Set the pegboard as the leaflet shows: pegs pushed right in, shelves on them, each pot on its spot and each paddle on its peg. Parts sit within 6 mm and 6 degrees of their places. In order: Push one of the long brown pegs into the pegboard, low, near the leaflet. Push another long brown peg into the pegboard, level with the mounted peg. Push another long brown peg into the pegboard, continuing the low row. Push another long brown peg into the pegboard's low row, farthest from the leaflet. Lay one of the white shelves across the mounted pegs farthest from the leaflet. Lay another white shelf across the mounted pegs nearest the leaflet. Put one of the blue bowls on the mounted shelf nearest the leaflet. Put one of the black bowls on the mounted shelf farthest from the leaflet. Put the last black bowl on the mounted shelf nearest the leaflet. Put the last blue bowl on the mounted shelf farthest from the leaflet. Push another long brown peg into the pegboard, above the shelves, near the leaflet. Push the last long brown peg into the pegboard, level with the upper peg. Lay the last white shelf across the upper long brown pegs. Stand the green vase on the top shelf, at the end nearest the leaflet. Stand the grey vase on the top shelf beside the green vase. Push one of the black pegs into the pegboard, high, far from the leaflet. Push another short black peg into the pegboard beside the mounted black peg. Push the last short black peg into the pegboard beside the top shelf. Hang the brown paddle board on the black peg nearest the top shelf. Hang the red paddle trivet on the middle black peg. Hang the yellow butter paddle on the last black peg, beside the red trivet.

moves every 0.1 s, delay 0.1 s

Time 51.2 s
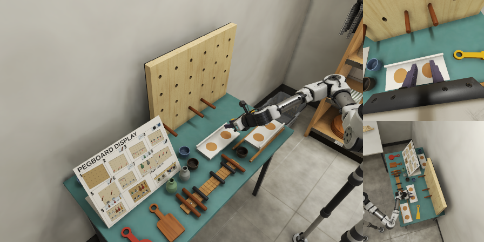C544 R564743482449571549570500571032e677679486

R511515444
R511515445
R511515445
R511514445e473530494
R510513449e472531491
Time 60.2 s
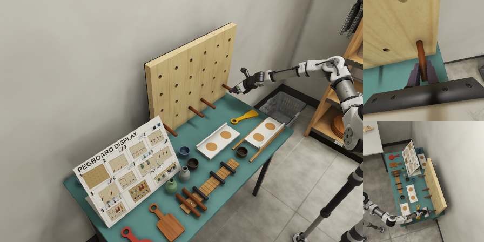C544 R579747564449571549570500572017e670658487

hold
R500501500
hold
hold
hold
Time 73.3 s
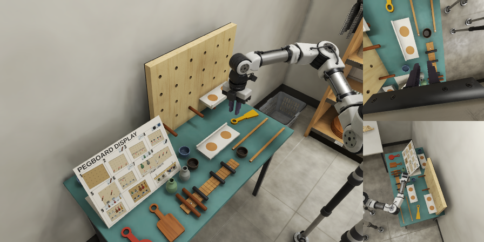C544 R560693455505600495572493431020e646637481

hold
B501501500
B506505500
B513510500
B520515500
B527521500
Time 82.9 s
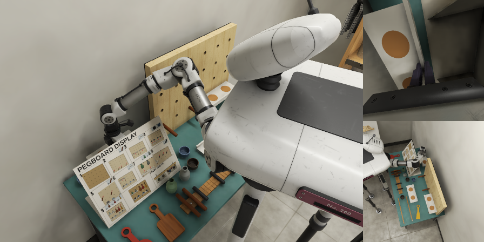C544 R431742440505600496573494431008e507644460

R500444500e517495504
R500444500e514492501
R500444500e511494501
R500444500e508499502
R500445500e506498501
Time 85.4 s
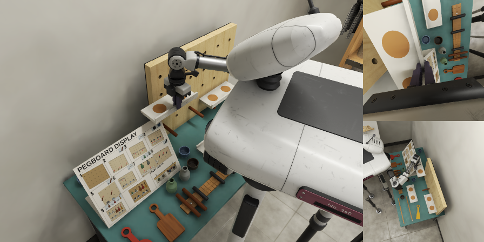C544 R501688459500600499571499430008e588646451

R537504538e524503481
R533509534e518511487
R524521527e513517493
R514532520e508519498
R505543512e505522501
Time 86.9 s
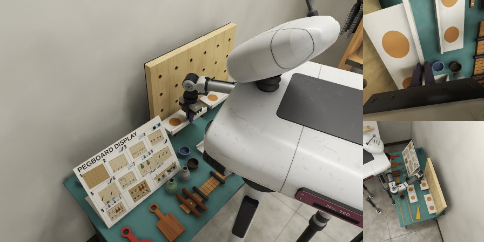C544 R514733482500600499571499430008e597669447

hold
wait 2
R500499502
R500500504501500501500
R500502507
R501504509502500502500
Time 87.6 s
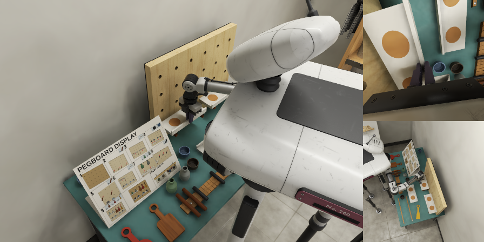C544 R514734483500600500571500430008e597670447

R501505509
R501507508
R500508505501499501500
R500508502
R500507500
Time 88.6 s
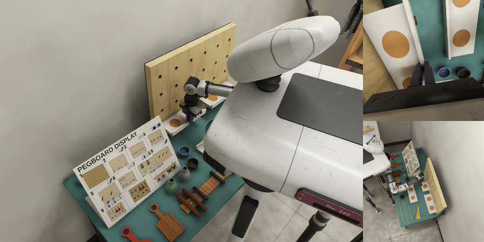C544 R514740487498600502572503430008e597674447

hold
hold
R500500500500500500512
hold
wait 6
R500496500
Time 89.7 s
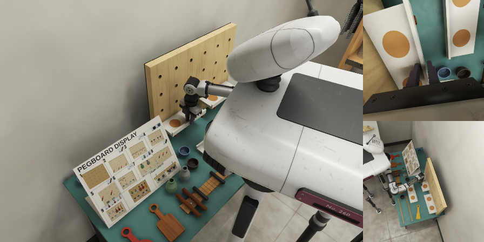C544 R514740487498600502572503430020e597674447

R500491500
R500482498
R499474496e501484500
R495467490499500500500
R489463483
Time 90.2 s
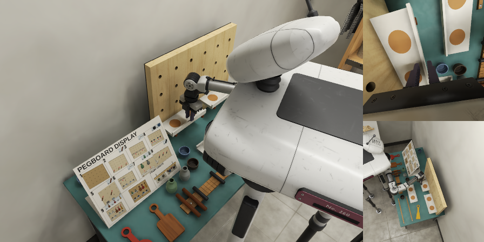C544 R514731486498600502572503430020e598671447

R483461476498500500500
R478461471497501501500e492479506
R476460468
R475459466497500501500
R475460467
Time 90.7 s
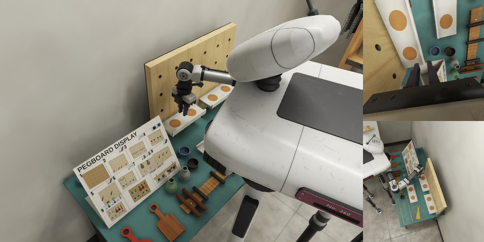C544 R504711472497600499571501430020e594660449

R474462468497500501540e482478509
R470468469497500501540e476477511
R464475469497500501540e470480514
R457484471498500502540e462485517
R452492473498500502537e457490519
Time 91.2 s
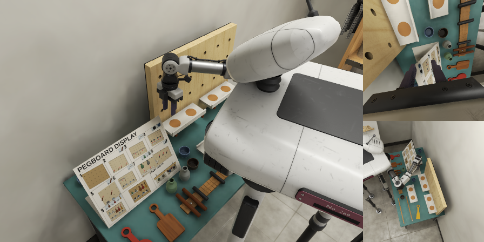C544 R488694455495600494571500430046e582649455

R449497475498500502500e452492518
R448499475498500502500e450493516
R447499474498500502500e449494513
R447498474498500502500e449494510
R447499475498500503500e448495506
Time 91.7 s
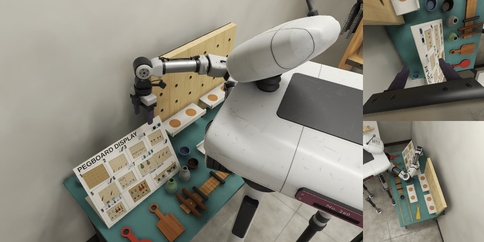C544 R461692442492599491571499430076e557644463

R447499477498500503500e448496503
R447499479e447498500
R446500480498500502500e446500497
R445500480498500503500e447501494
R445500480498500503500e449501491
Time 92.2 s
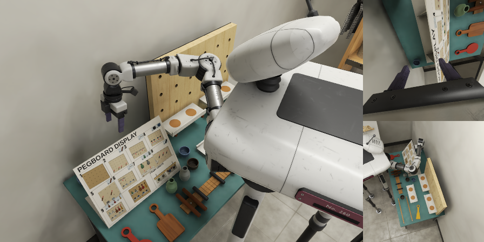C544 R433692430489599487571499430076e529643464

R446501480e450502488
R448504481499500502500e452505486
R453513482499500502500e458511487
R460525484499500502500e464514488
R468537486e472518491
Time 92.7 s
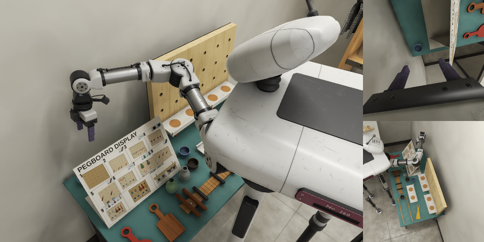C544 R407696420487598485571499430076e503645458

R474545487e477522493
R479550490e480525494
R484551493e483526495
R488549497e489525497
R492547499e492524498
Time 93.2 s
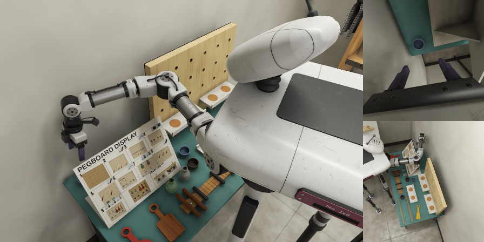C544 R395719414487598485571499430076e490656454

R494547501e495526499
R494547502e495525498
R495544502e494522497
R496539502
R497528501
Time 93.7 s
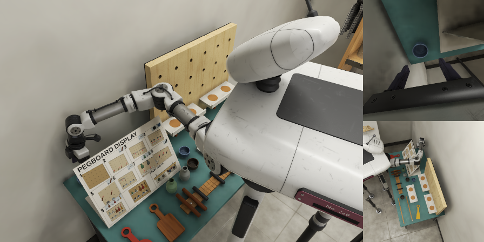C544 R392743414486598485571499430076e486669452

R498518501
R499508500
hold
hold
Re500495500
Re498483499
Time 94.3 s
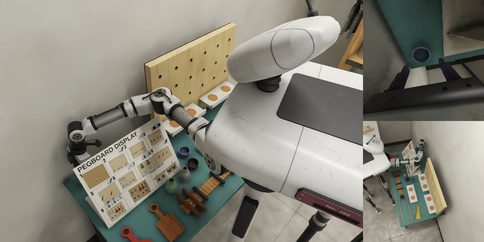C544 R392750414486598485571500430076e485674451

R500500499
hold
Re491460490
Re487448485
Re488457484
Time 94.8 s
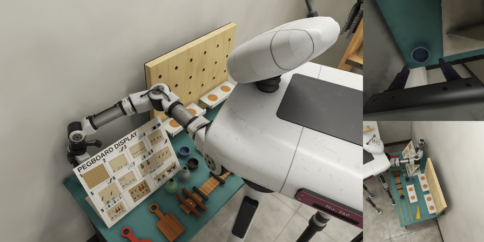C544 R392751414486598485571499430076e482665450

Re494481491
hold
hold
hold
R499503500
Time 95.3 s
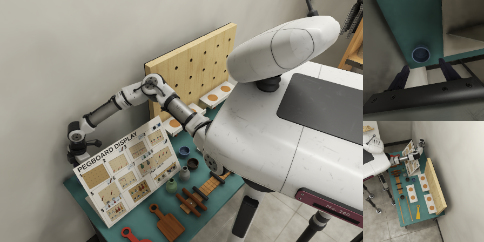C544 R392750414486598485571500430076e479653445

R499508500
R498515500
R497521500499500500500e494512497
R498525500
R499525499
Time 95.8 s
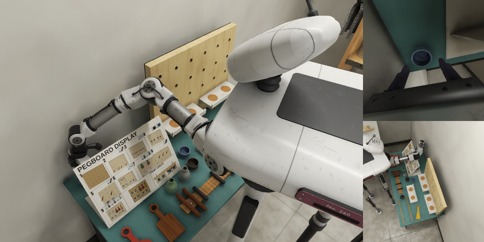C544 R391757414486598485571499430076e478657445

R499522499
R500518500
R500512501
R500507500
hold
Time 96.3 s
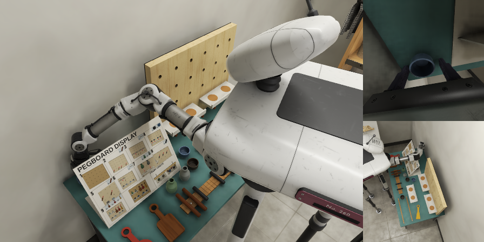C544 R391766414486598484571499430076e476664444

R500501500
R500500500500500500460
R500500500500500500460
R500500500500500500460
R500500500500500500460
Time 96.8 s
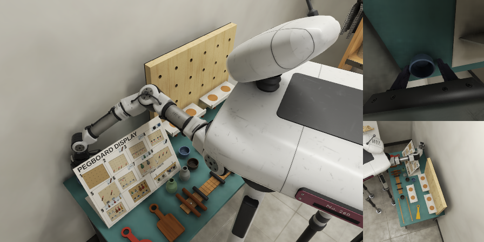C544 R391767414486598485571499430061e476664444

R500500500500500500460
R500500500500500500490
R500500500500500500490
R500500500500500500490
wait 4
R500497500
R500492500
R500484500e503487501
R501476500e505482502
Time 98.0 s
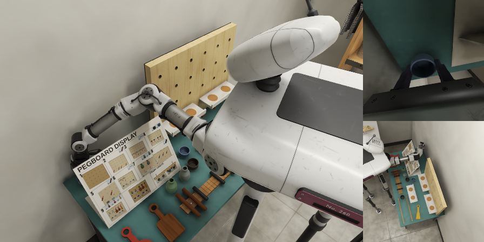C544 R391765414486598485571499430056e476664444

R502466500e507477503
R503458500e509473503
R504451499e512469503
R506447498e514468503
R506444498e515470503
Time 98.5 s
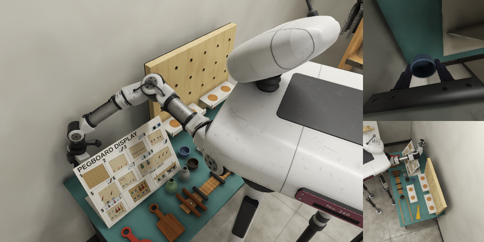C544 R392747414486598485571499430056e480651445

R506444499e516478505
R506445499e517487508
R507445500e517496511
R510446503e518498512
R514448505500500500500e519498512
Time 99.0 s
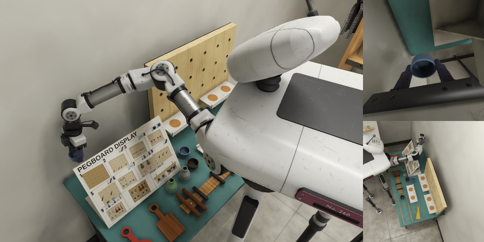C544 R395718413486598485571499430056e489641449

R519451508e522499513
R525456511500501500500e525498513
R532465513500504500500e530501516
R538475514500506499500e536501517
R545487516500509499500
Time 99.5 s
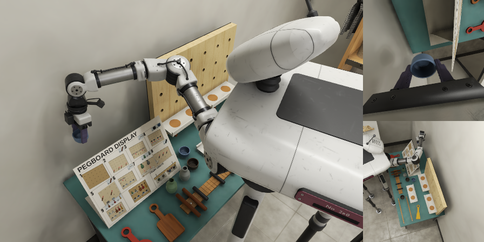C544 R406694418485598485569500428056e501640456

R550496518500512500500
R552500518500513500500
R553500518500513499500e554508513
R554500518500513499500e555511510
R553501519500514500500e558507505
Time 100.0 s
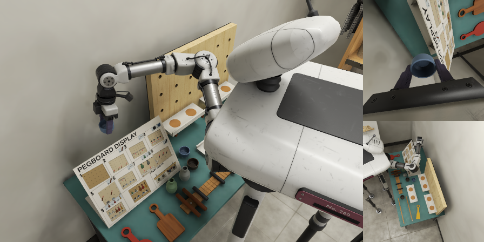C544 R431690427482598489554500416056e528640463

R552502522500514499500e559502499
R550502525499515499500e558503495
R548502529499516499500e557503491
R546502532500517499500e555503488
R546502533500517499500e553502484
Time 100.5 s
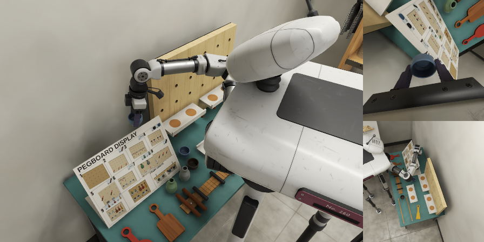C544 R458690439480598494530500404056e558643463

R545502533500517500500e551503481
R545502533500518500500
R545503533500518500500
R544505534500517499500e540507478
R541507534500518499500e534505478
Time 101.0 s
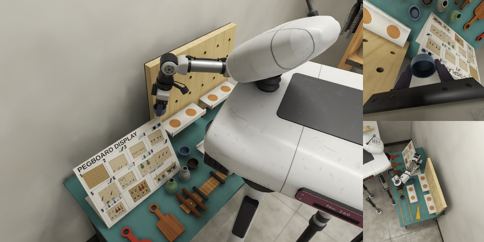C544 R481691457478598500498500400056e584646453

R537513534500518500500e528506480
R533518534500519500500e524508483
R529522535500519500500e517509488
R527525536500519500500e512509491
R527527536500519499500
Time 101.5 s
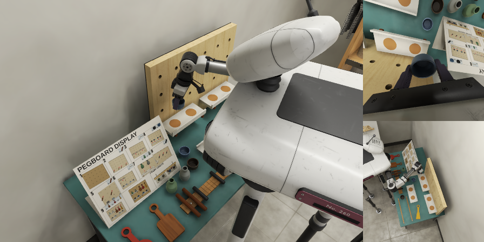C544 R500699475480598506466499406056e598650444

R526527536501519500500
R524529537501517500500
R521531537500515500500e502513501
R517533537500512500500e499513504
R513533534501510500500e495514507
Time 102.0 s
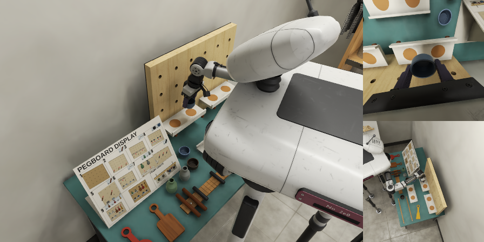C544 R513714494483598512438499421056e602657442

R507532527501507500500
R503528520501504500500
R500519511
R498511505500501500500
R498505501
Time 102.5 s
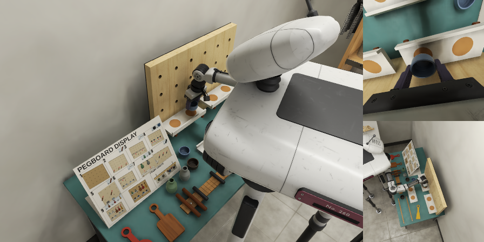C544 R516729506485598514430499429056e599665445

hold
hold
R500499500
hold
R499501500
R499503501
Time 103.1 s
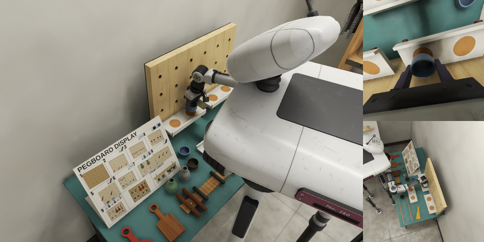C544 R516731507485598514429499429056e599665446

R499506501
R498508501
R498509501
R499509501
R500508501
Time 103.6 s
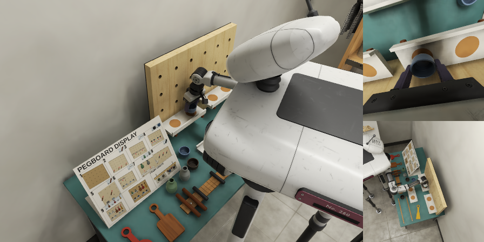C544 R515734507485598514429499429056e598667446

R500506500
R500504500e500498500
hold
hold
hold
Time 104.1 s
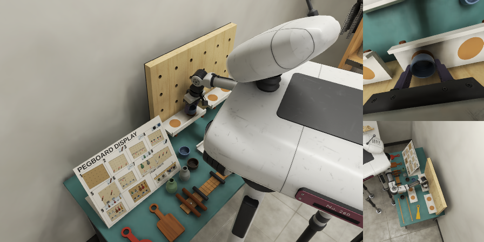C544 R515737507485598514429499429056e598668447

R500500500500500500520
hold
hold
hold
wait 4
R500497499
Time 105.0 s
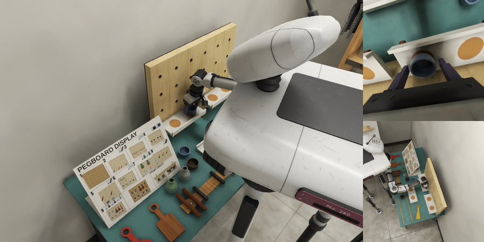C544 R515737507485598514429499429076e598668447

R501493498
R502486498
R503480497
R505475495
R508473493
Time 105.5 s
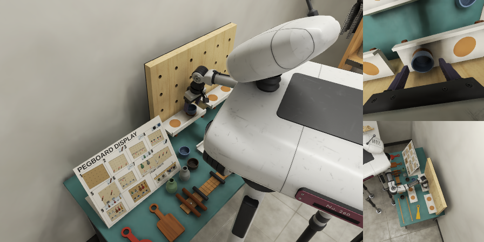C544 R516730506485598514429499429076e599666446

R510474490e508483490
R511477489
R509483491
R506490494
R503496497
